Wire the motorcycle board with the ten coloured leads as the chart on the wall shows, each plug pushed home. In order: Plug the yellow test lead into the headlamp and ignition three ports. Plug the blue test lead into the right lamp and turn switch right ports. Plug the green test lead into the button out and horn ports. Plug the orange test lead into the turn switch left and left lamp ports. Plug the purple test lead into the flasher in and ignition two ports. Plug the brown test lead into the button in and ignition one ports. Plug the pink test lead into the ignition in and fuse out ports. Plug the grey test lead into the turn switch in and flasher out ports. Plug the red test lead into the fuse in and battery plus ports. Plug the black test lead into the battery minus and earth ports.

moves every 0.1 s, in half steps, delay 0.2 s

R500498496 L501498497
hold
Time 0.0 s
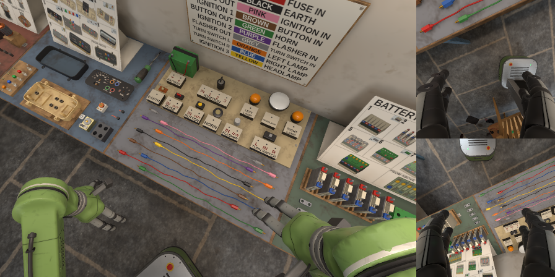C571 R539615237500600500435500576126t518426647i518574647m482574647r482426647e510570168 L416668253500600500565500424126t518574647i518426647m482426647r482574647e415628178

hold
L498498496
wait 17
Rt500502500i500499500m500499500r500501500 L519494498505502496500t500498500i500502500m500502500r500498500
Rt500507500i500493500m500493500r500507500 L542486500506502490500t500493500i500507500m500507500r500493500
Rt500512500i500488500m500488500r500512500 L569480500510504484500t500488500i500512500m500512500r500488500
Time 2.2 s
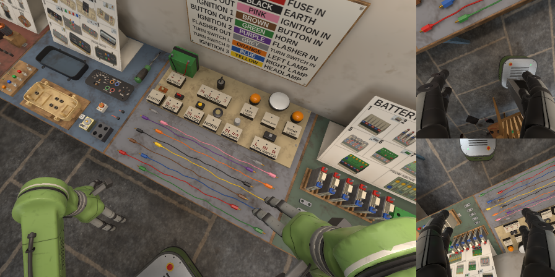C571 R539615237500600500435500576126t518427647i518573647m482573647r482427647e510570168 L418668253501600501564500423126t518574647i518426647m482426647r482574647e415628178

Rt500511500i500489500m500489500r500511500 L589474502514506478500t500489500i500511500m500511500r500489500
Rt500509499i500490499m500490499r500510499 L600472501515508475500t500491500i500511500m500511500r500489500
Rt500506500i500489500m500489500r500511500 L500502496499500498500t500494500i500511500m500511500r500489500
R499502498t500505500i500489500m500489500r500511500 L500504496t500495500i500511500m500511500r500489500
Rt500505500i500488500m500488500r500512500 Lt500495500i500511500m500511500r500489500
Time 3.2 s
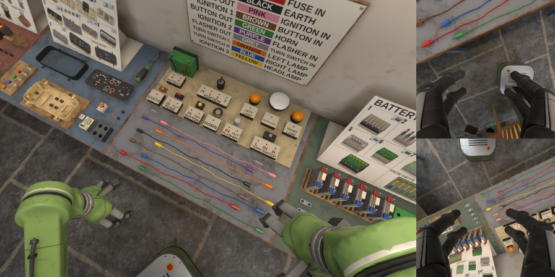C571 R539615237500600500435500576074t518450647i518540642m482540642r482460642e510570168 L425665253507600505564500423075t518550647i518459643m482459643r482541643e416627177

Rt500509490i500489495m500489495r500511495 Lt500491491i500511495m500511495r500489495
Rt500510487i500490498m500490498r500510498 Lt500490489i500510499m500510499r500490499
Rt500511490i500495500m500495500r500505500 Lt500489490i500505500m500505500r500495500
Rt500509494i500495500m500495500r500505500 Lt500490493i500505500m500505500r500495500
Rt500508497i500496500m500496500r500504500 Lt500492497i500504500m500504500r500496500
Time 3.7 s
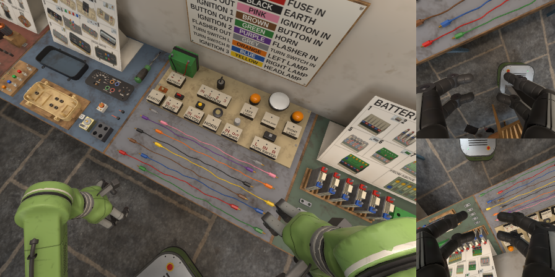C571 R539615237500600500435500576042t518466635i518524630m482524630r482476630e510570168 L425665253507600505564500423042t518534636i518476631m482476631r482524631e416627177

Rt500507499 Lt500493499
Rt500506500 Lt500494500
Rt500505500 Lt500495500
Rt500504500 L501498497t500496500
Rt500501499i500496499m500496499r500504499 L502498514t500499498i500504498m500504498r500496498
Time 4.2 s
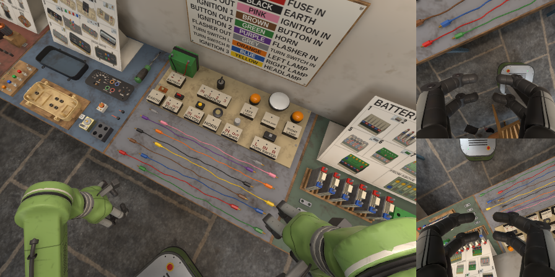C571 R539614237500600500435500576025t518478631i518519630m482519630r482481630e510570168 L425665253507600505564500423025t518522631i518481631m482481631r482519631e416627177

Rt500501500i500500501m500500501r500500501 L505498538t500500499i500501500m500501500r500499500
L515500564503502496500t500499500i500499500m500499500r500501500
Ri500502501m500502501r500498501 L531500583505502493500i500498501m500498501r500502501
Ri500501500m500501500r500499500 L553496583510504489500
L572494572512506483500
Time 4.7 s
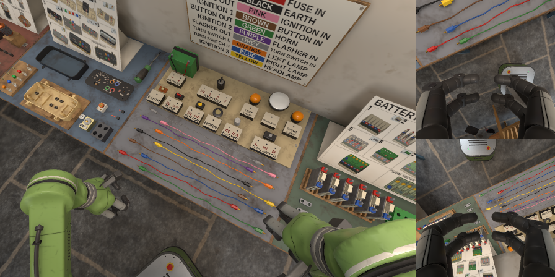C571 R539614237500600500435500576022t518480630i518518631m482518631r482482631e510570168 L427666263508600505563499422022t518520630i518482630m482482630r482518630e417627189

L588492553516506477500
L598488537518506473500
L602484524520508473500
L604482519519508471500
L604478514518508469500
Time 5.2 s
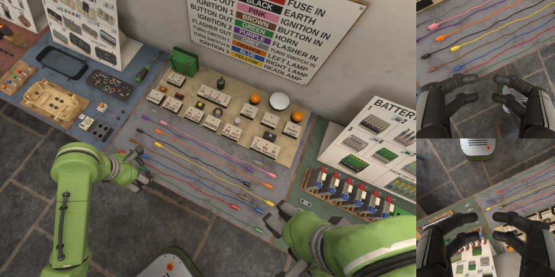C571 R539615237500600500435500576022t518481631i518519631m482519631r482481631e510570168 L451664280528595516558497419022t518519631i518481631m482481631r482519631e420628197

L604474510518508469500
L605472505518508469500
L605466501518510469500
L602462495520510468500
L599458490520508468500
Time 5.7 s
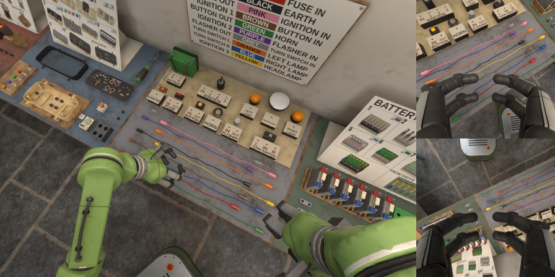C571 R539615237500600500435500576022t518481631i518519631m482519631r482481631e510570168 L479657284552581526551495414022t518519631i518481631m482481631r482519631e424631197

L599454484520508468500
L597450480521510465500
L593448476521510465500
L588446471519510466500
L571452473517508472500
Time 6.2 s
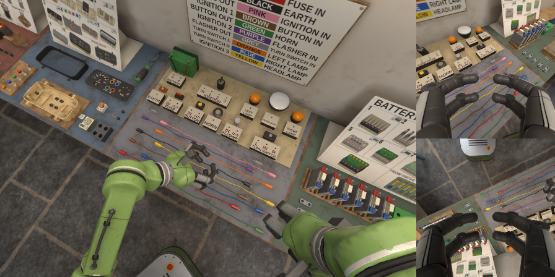C571 R539615237500600500435500576022t518481631i518519631m482519631r482481631e510570168 L503647282572561533543498410022t518519631i518481631m482481631r482519631e427634194

L551460478514506478500
L528476484508504485500
L511488490
hold
hold
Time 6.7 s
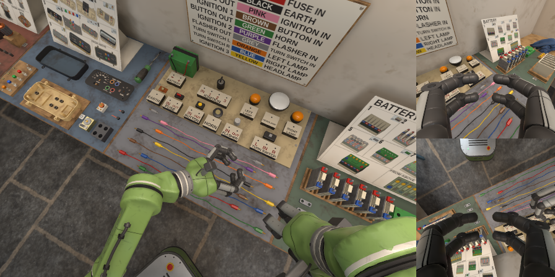C571 R539615237500600500435500576022t518481631i518519631m482519631r482481631e510570168 L517637277584543534538500407022t518519631i518481631m482481631r482519631e428636192

hold
hold
L500498496
L499496494
L499496494
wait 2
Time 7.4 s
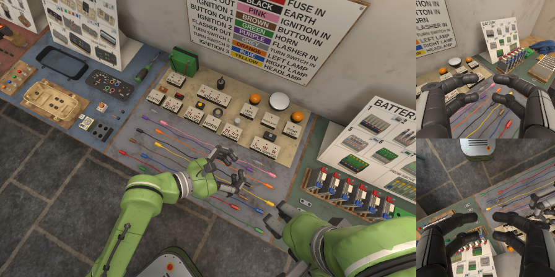C571 R539615237500600500435500576022t518481631i518519631m482519631r482481631e510570168 L517637277584542534538500407022t518519631i518481631m482481631r482519631e428636192

hold
R502500495
R508504494499502494500
R520510490498502487500
R532518487498504481500
R548522484496506473500
R560526482494508465500
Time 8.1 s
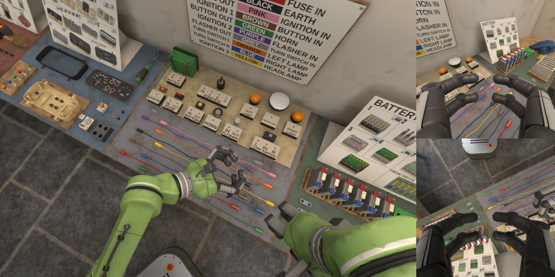C571 R542616237506600499436504577022t518481631i518519631m482519631r482481631e510573167 L517637277584542534538500407022t518519631i518481631m482481631r482519631e428636192

R573526476494508459500
R582520472492508451500
R590512466491506444500
R596500460489504436500
R600488454488502428500e494540492 Le506514508
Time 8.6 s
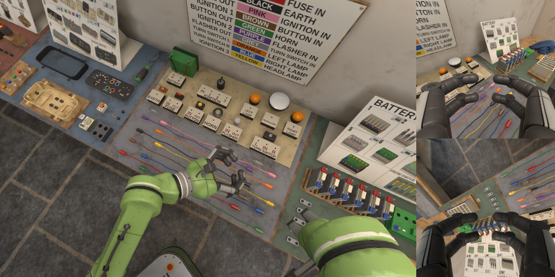C571 R564622231544589491449533580022t518481631i518519631m482519631r482481631e508584166 L517637277584542534538500407022t518519631i518481631m482481631r482519631e428636192

R597468452485498423500 L500498496
R587448450480494416500
R572428450474492413500
R549412454468488411500
R521398461461484410500
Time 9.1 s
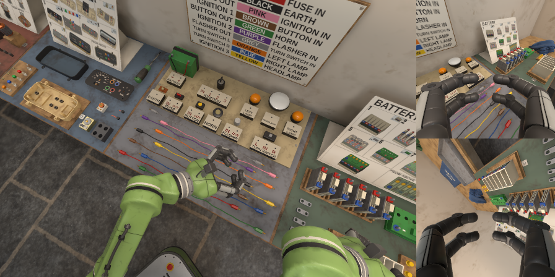C571 R589612219590540483483569571022t518481631i518519631m482519631r482481631e505600159 L517637277584542534538500407022t518519631i518481631m482481631r482519631e428638193

R491392471455482406500
R460394486447482408500
R433404503439480410500
R417424517431480416500
R420456527423484426500
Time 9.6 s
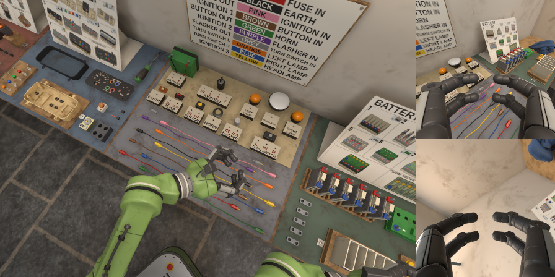C571 R587586215595468496531585542022t518481631i518519631m482519631r482481631e499621144 L517637277584542534538500407022t518519631i518481631m482481631r482519631e428638193

R440486533421488441500
R467514533420490454500
R494536529422494466500
R517552521424496476500
R529562510427498482500
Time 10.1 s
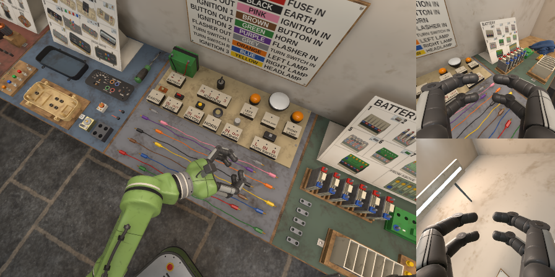C571 R572579224565438544571570494022t518481631i518519631m482519631r482481631e496630127 L517637277584542534538500407022t518519631i518481631m482481631r482519631e428638193

R538568500430498489500
R541574489432498493500
R538576477436496495500e505502469
R532578469439496498500e504500471
R525576464444494498500e502496477
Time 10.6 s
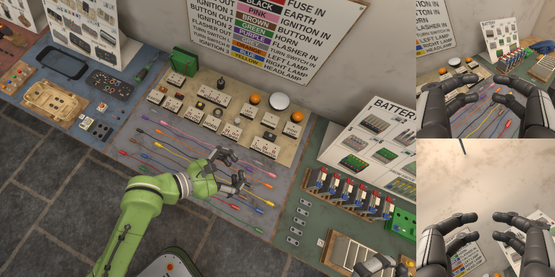C571 R580597227558469575579545458022t518481631i518519631m482519631r482481631e498631118 L517637277584542534538500407022t518519631i518481631m482481631r482519631e428638193

R524576457446496499500e503494479
R518570454452494501500e501490479 Le503506505
R513566449454494502500
R509564449457494503500
R507552450461494501500
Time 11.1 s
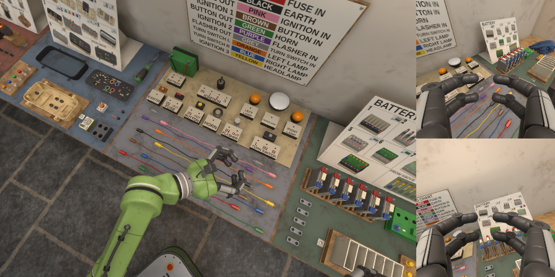C571 R586618217554507584581521446022t518481631i518519631m482519631r482481631e497630111 L517637277584542534538500407022t518519631i518481631m482481631r482519631e428638193

R504546452466494503500
R501540455470494503500
R501534460475496503500
R499528465479496503500
R498518472485498501500
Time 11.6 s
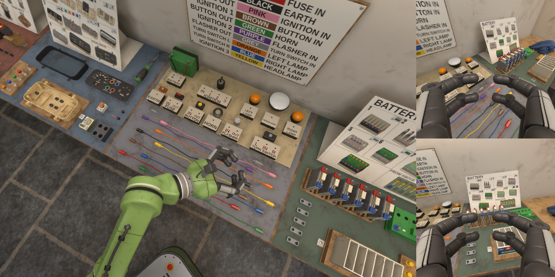C571 R587632205549533580584505446022t518481631i518519631m482519631r482481631e497628108 L517637277584542534538500407022t518519631i518481631m482481631r482519631e429638193

R498512481489498501500
R499506489
R499502494
hold
R499498498
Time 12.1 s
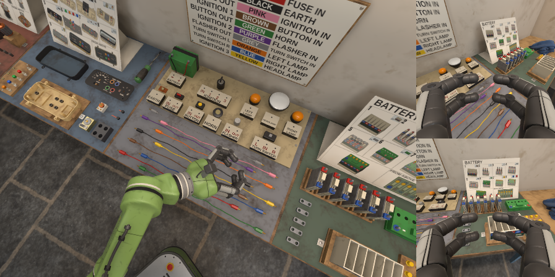C571 R587637200548542577585500448022t518481631i518519631m482519631r482481631e496627107 L517637277584542534538500407022t518519631i518481631m482481631r482519631e429638193

R499496498500500500500
R499498498 L499500498
R497510499e503512501 L499510498e501508502
R497526499e503528501 L499526498e501524502
R499542498e501540502 L497542499e500538500
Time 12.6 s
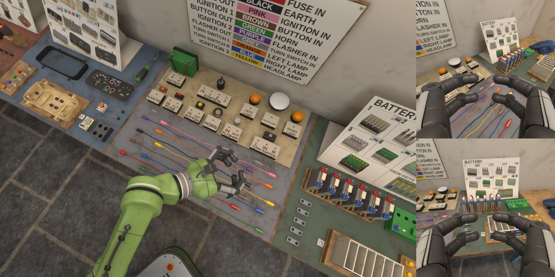C571 R587637200548542577585500448022t518481631i518519631m482519631r482481631e496628107 L517637277584542534538500407022t518519631i518481631m482481631r482519631e429639193

R499548498e500544500 L499548498e500544500
R499548498e500544500 L499546498e500544500
R499544498e501542502 L498542496e501542502
R499538498e503540501 L496538497e501540502
R498528496e504538503 L497530499e502538504
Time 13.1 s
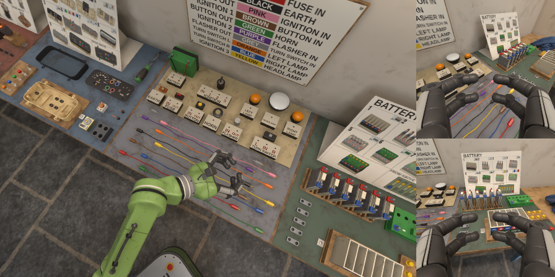C571 R587650200548542577585500448022t518481631i518519631m482519631r482481631e496639107 L518649277584542534538500407022t518519631i518481631m482481631r482519631e428650192

Re504524503 L499514498e503524505
hold
hold
R497500499
hold
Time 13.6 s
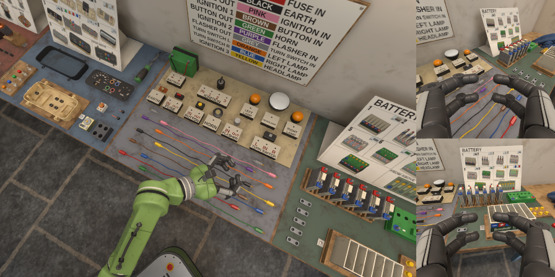C571 R587653200548542577585500448022t518481631i518519631m482519631r482481631e496644107 L517653277584542534538500407022t518519631i518481631m482481631r482519631e429655193

hold
B506503506
B515509517
B526517529
B535524540
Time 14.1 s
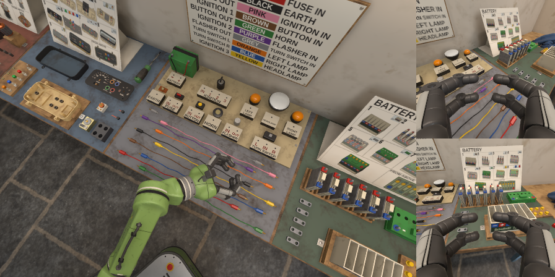C571 R587653202547542578586500449022t518481631i518519631m482519631r482481631e498644111 L516653278584542536539501408022t518519631i518481631m482481631r482519631e428655195

B543529549
B549533556
B552535559
B552535560
B550534558
